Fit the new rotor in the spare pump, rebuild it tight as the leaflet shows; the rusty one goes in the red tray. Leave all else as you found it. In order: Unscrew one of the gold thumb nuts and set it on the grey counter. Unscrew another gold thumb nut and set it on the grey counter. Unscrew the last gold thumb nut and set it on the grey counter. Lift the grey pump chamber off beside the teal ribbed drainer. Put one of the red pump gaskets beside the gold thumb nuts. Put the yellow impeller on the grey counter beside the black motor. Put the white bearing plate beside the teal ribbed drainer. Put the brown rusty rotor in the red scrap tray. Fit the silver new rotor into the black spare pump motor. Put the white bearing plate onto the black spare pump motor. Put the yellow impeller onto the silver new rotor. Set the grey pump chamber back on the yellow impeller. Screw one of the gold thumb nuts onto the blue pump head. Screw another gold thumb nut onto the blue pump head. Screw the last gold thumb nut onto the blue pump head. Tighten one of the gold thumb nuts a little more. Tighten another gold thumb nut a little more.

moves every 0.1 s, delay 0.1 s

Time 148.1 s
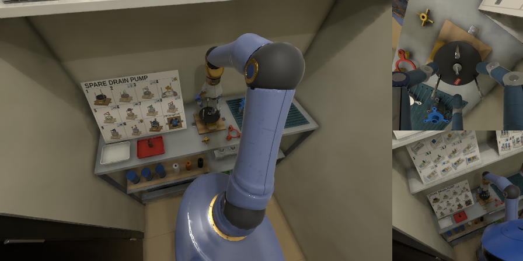C554 R515634385500600500475500597070t500457647i537521647m463521646e533540313 E489555

R519481498
R535487497
R549493495
R557496494
R561498494
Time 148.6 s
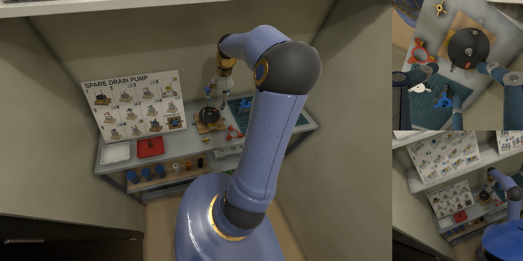C554 R528625384500600500475500597070t500457647i537521647m463521646e537538308 E489555

R561500494
R560504494
R558511493
R556520494
R549530495
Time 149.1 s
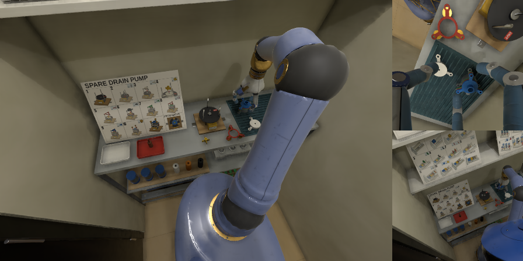C554 R559627381499600500475500597070t500457647i537521647m463521646e545538306 E489555

R539542496
R527549497
R515551498
R507545498
R502531499
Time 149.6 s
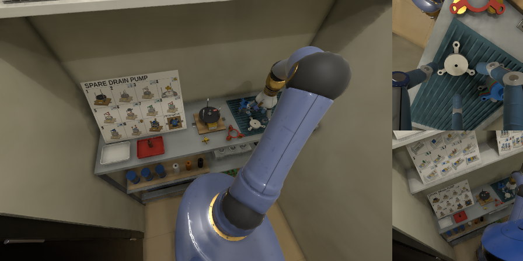C554 R577648379499600500475500597070t500457647i537521647m463521646e555545314 E489555

R499517499
R499506500
hold
hold
hold
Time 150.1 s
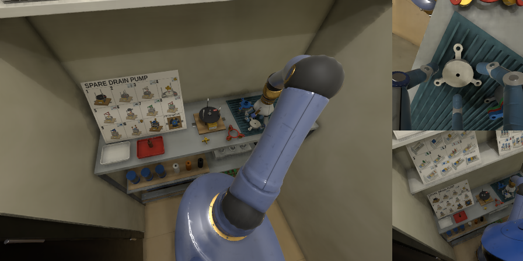C554 R578657379500600500475500597070t500457647i537521647m463521646e557548317 E489555

R499509500
R499516501500501500500e506507506
R499513501
hold
hold
